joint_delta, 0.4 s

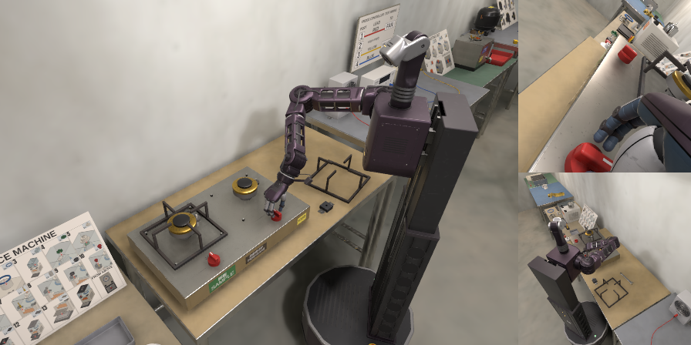R joints 85 8 -117 107 37 -43 73, 391 148 121, -3 4 -100, 57 82 1, 28, tips 12 19 104, 20 60 105, 6 59 105, -8 34 55, -19 33 48. Torso joints 741. Base. Camera 187 1077 1030, 22 -76 -61, -96 -28 0

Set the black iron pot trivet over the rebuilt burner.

R530501507518527495501499t500500500i500500500m500500500r500500500l500500502 T504 B500500500
